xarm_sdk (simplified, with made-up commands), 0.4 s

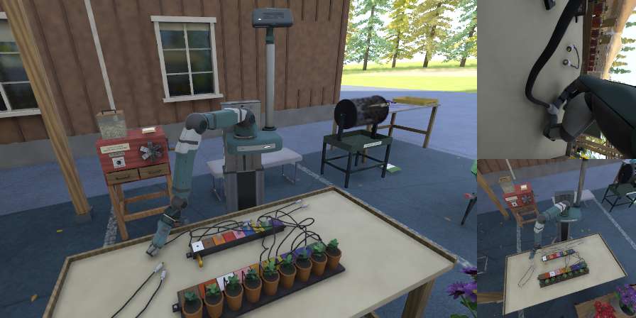R 496 -491 1, -6 -68 -74, 100 -7 -2, 7, tips 17 26 106, 19 51 106, 7 43 71. Base. Camera 1317 -181 712, -93 10 -37, 13 99 -5
arm.set_servo_cartesian([495.7, -490.7, 1.2, -178.1, 42.7, 87.3])
arm.set_gripper_position(59)
arm.move_thumb(16.8, 25.5, 105.8)
arm.move_index(19.5, 51.3, 106.2)
arm.move_middle(6.7, 43.0, 71.1)
base.move(0.0, 0.0, 0.0)

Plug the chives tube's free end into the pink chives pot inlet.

arm.set_servo_cartesian([503.0, -515.9, 2.0, -178.1, 42.7, 86.4])
arm.set_gripper_position(41)
arm.move_thumb(17.2, 26.8, 105.3)
arm.move_index(19.5, 48.8, 106.2)
arm.move_middle(6.6, 43.1, 67.1)
base.move(0.1, 0.0, 0.0)
